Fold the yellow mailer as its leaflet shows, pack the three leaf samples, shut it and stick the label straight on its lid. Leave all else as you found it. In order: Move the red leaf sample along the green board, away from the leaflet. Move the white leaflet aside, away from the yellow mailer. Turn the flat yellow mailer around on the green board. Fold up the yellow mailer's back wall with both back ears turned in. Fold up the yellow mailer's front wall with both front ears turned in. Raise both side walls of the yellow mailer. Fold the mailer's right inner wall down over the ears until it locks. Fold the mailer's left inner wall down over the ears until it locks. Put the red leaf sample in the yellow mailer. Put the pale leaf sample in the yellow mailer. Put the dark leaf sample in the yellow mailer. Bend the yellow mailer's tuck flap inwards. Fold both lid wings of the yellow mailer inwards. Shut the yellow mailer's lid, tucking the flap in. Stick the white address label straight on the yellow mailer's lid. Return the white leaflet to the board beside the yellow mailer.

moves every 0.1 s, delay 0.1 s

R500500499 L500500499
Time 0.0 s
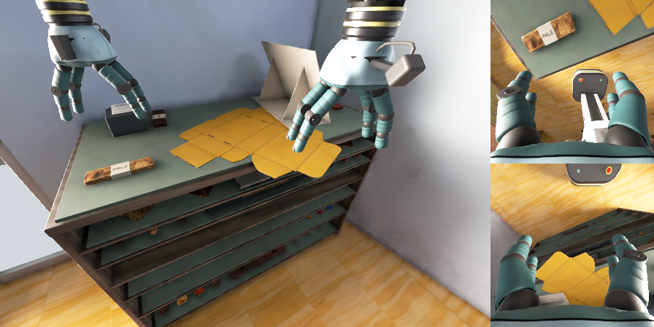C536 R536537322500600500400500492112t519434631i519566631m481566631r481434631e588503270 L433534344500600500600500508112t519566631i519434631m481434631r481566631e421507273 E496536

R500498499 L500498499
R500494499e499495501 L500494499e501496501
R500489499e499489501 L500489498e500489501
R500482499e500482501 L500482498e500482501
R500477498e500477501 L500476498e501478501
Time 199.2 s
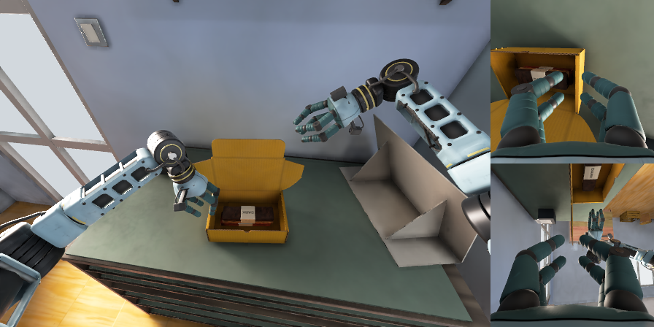C542 R535570364418557501498499400020t519482631i519518631m481517631r481482631e596561291 L469619335526597499403526502026t519521631i519479631m481479631r481521631e402586283 E501542

hold
hold
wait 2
R494513499501499500500 L495513497500499500500
R489524500502498500500 L491524496500498500500
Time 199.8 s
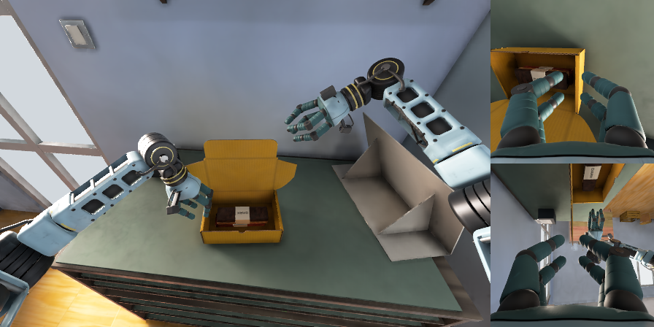C542 R532571364418557499500499400020t519482631i519518631m481517631r481482631e595561293 L466619334526597500403526500026t519521631i519479631m481479631r481521631e401586281 E500542

R489524500502498500500 L491524496500498500500
hold
hold
hold
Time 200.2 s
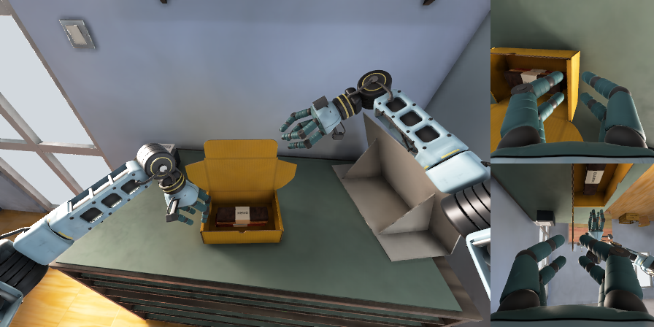C542 R529577365418557498502500400020t519482631i519518631m481517631r481482631e594564293 L464626334526597500403526498026t519521631i519479631m481479631r481521631e399588278 E500542

hold
hold
hold
R493504499 L502508498
R487508499501500500500 L504516498
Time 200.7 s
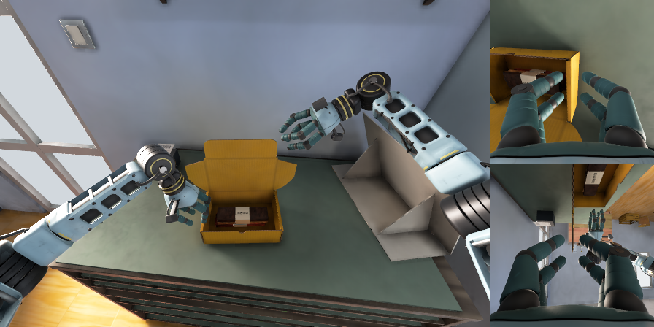C542 R529578365418557498502501400020t519482631i519518631m481517631r481482631e594564293 L464626334526597500403526498026t519521631i519479631m481479631r481521631e399588278 E500542

R482512499 L506522497
R480513499 L506523498
R480514498501500500500 L507524497
R481513498 L507523497
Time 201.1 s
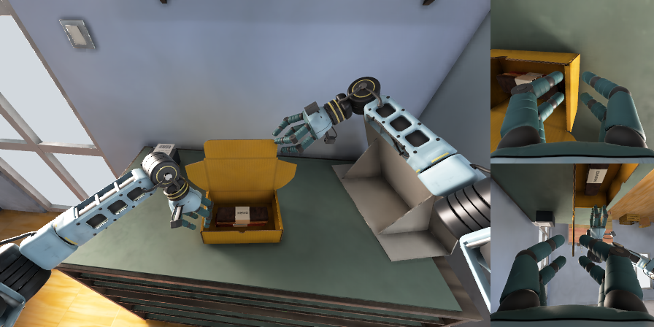C542 R524581365418557499502501400020t519482631i519518631m481517631r481482631e592565294 L466632333526597500403526498026t519521631i519479631m481479631r481521631e400590277 E500542

R486509498501500500500 L505516498
hold
L501502499
hold
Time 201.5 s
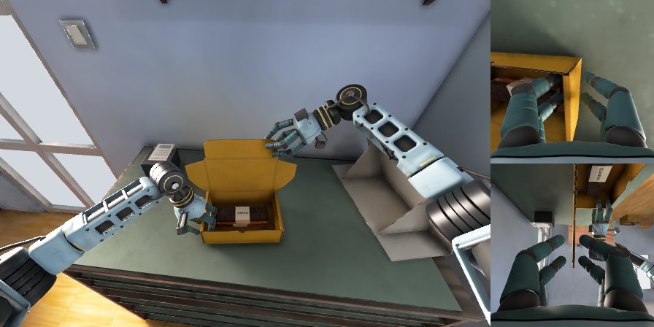C542 R519585365418557499503502400020t519482631i519518631m481517631r481482631e591567294 L468639333526597500403526498026t519521631i519479631m481479631r481521631e401592277 E500542

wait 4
L500499498
hold
hold
hold
Rt500505500i500495500m500496500r500504500 Lt500494500i500505500m500505500r500495500
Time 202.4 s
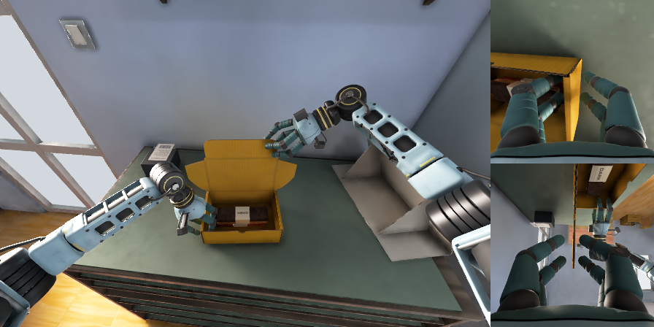C542 R519585365418557499502502400020t519482631i519518631m481517631r481482631e591567294 L468639333526597500403526498026t519521631i519479631m481479631r481521631e401592277 E500542

hold
Rt500505500i500495500m500496500r500504500 Lt500494500i500505500m500505500r500495500
Rt500505500i500495500m500496500r500504500 Lt500494500i500505500m500505500r500495500
Rt500505500i500495500m500496500r500504500 Lt500494500i500505500m500505500r500495500
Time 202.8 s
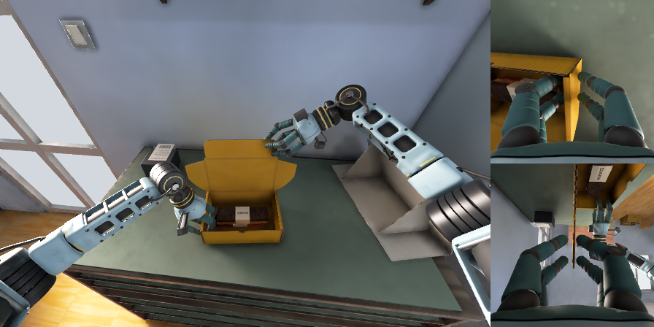C542 R519585365418557499502502400010t519487631i519513631m481514631r481486631e591567294 L468639333526597500403526498015t519515631i519484631m481484631r481516631e401592277 E500542

Rt500505500i500495500m500496500r500504500 Lt500494500i500505500m500505500r500495500
Rt500505500i500495500m500496500r500504500 Li500505500m500505500r500495500
Rt500505500i500495500m500496500r500504500 Lt500499499i500500499m500500499r500495500
Rt500500499i500500499m500495500r500504500 Lt500494498i500506498m500506498r500495498
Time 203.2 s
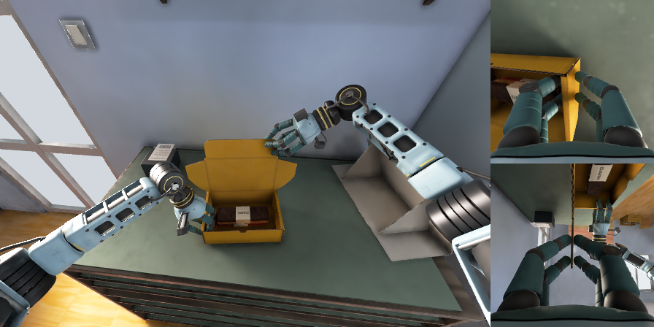C542 R519585365418557499502502400000t519492632i519509632m481509631r481491631e591567294 L468639333526597500403526498008t519511632i519487632m481487632r481511631e401592277 E500542

Ri500500499m500500501r500502500 Lt500487494i500517492m500517492r500485492
Rt500509496i500487494m500490495r500510495 Lt500481491i500527486m500527486r500476486
Rt500516493i500477488m500481489r500519489 Lt500481489i500529483m500529483r500474484
Rt500520489i500470482m500473482r500526483 Lm500528484
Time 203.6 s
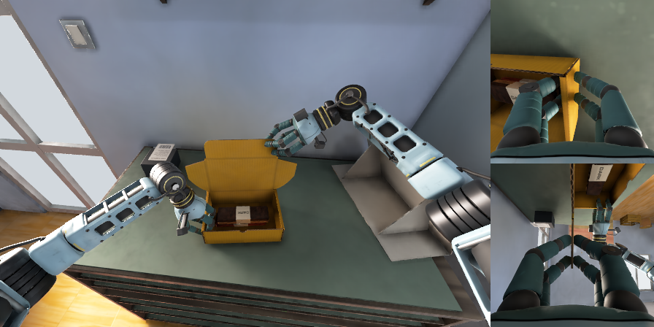C542 R519585365418557499502502400000t519493631i519508631m481507631r481493631e591567294 L468639333526597500403526498004t519508631i519488631m481489631r481509630e401592277 E500542

Rm500474483r500525484 Lt500482490r500476486
Rt500519490i500472483m500475484
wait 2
R500501492512500501500
R500502486524500502500
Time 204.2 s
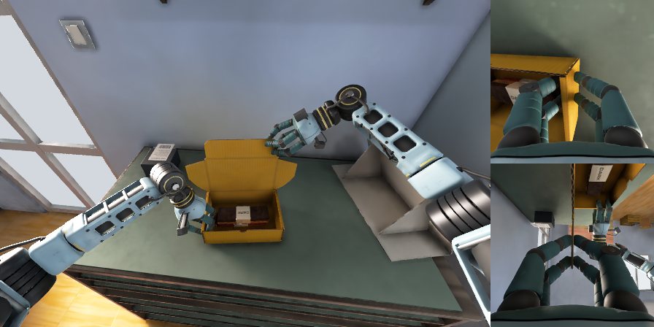C542 R519585365418557499503502400000t519494631i519507631m481506630r481493630e591567294 L468639333525597500403525498004t519508630i519488631m481489631r481509630e401592277 E500542

R501503480533500502500
R502505478536500501500
R501507479537499501500
R500509481537499501500
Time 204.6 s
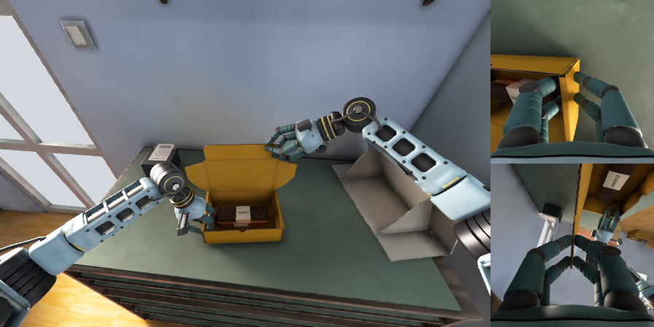C542 R519585361417554517502533406000t519495630i519508631m481506630r481493630e602572286 L468639333526597500403526498004t519508630i519488631m481489631r481509630e401592277 E500542

R500511483537499502500
R500512484537499501500
R500513487537500501500
R500514492537500500500
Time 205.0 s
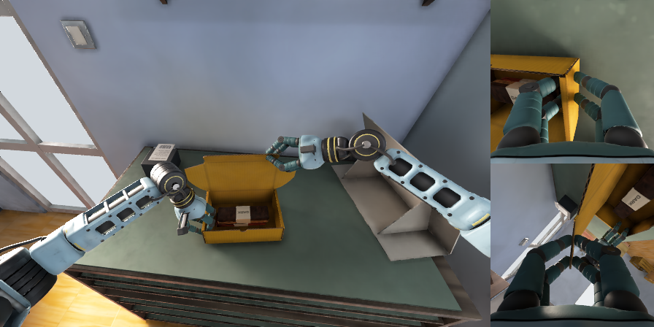C542 R519587355417541537502569428000t519495630i519508631m481505630r481492631e611577275 L468639333526597500403526498004t519508630i519488631m481489631r481509630e401592277 E500542

R500515498538500501500
R500516504538500501500
R499517507538501501500t500518490m500478485r500527483
R500518509537501501500
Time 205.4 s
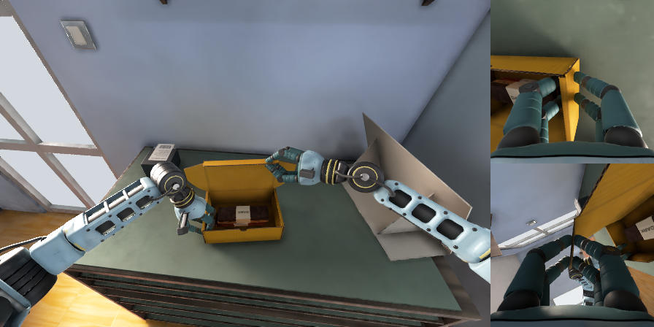C542 R519591354416520550501593464000t519495631i519508631m481505630r481492630e612584266 L468639333525597500403525498004t519508630i519488631m481489631r481509630e401592277 E500542

R500518509537501501500 Lt500483492
R501519509537501501500
R502519508537502501500
R502519508538502502500
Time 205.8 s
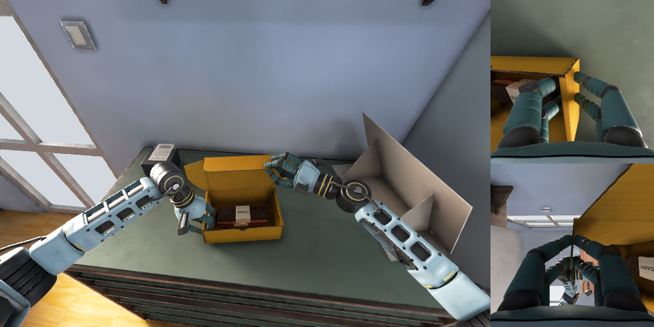C542 R518596357416497553500600505000t519495631i519508631m481505630r481492630e599604260 L468639333525597500403525498004t519508631i519488631m481489631r481509630e401592277 E500542

R502518508538502502500
R502515507535501502500
R501510504524501501500
R501505499510501501500
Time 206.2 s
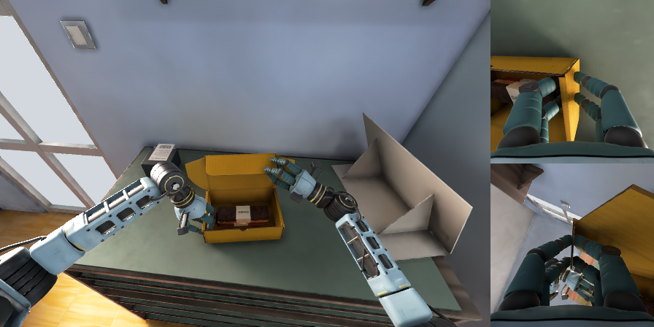C542 R519601360416474548498589546000t519495631i519507631m481505630r481492630e579616258 L468639333526597501403526498004t519508631i519488631m481489631r481509630e402592277 E500542

R502498494492501500500
R502493489477501499500
R502488486468501499500
R502486485464500499500
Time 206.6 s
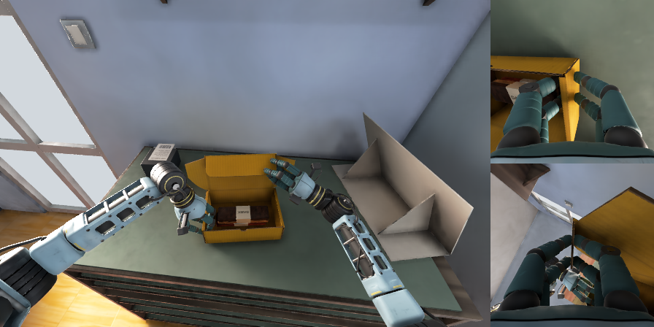C542 R519601359416474548499589546000t519495631i519507631m481506630r481493630e580616257 L468639333526597501403526498004t519508631i519488631m481489631r481509630e402592277 E500542

R501485485463500499500
R500485486462500499500
R500485486462500499500
R501486487465500499500
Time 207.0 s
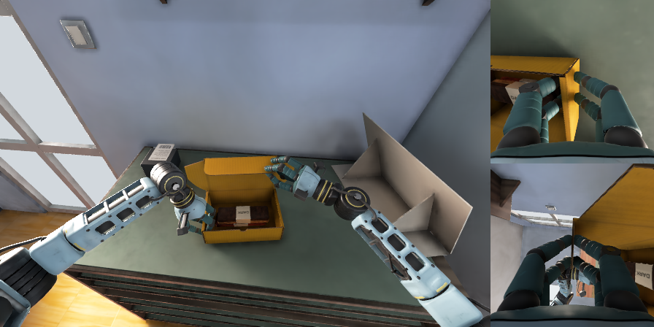C542 R519596355416497555500600505000t519495631i519507631m481506630r481493630e601604257 L467639333525597500403525498004t519508631i519488631m481489631r481509630e401592277 E500542

R502490491475501500500
R502495495486501500500
hold
hold
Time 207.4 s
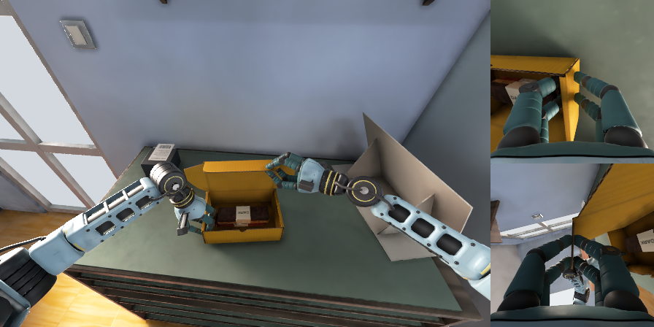C542 R519593352417515553501597474000t519494631i519507631m481506630r481493630e613587262 L468639333525597500403525498004t519508631i519488631m481489631r481509630e401592277 E500542

hold
Ri500471481m500476485r500525484
Rt500509496i500484493m500487494r500514494 Lt500491496i500516493m500515493r500487494
Rt500501500i500500501m500501500r500501500 Lt500501500i500501500m500499500r500499500
Rt500498500i500502500m500502500r500498500 Lt500502500i500498500m500498500r500502500
Rt500496499i500504499m500504499r500496499 Lt500504500i500496500m500496500r500504500
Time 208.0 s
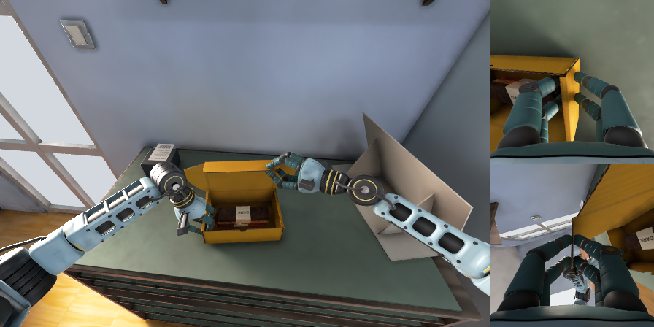C542 R519593352417516553501596473000t519493631i519508632m481508631r481492630e613586263 L468639333525597500403525498007t519510631i519487631m481488631r481511631e401592277 E500542

Rt500489499i500510499m500510500r500489500 Lt500511500i500490500m500490500r500510500
Rt500486499i500512499m500512500r500486500 Lt500512500i500490499m500490500r500511500
Rt500491500i500508500m500508501r500490501 Lt500508500i500496500m500495500r500507501
Lt500502500r500503500
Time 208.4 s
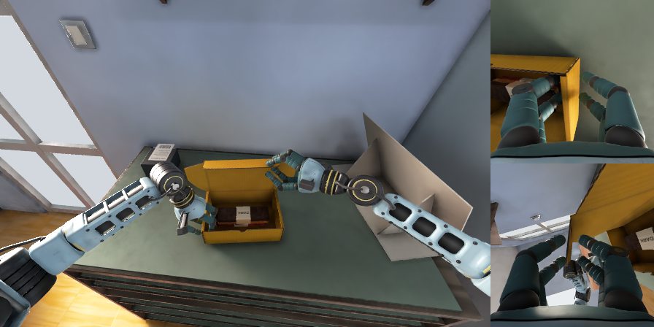C542 R519593351417516553501596472021t519481630i519518631m481518630r481481630e613586263 L468639333526597500403526498027t519521631i519478631m481479631r481520631e401592277 E500542

Rr500501500
Li500501500
Rm500501500
Rr500501500
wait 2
R512497492i500501500m500501500r500500501 L500482500500498500500
R524495486499500500500 L499465500501499499500
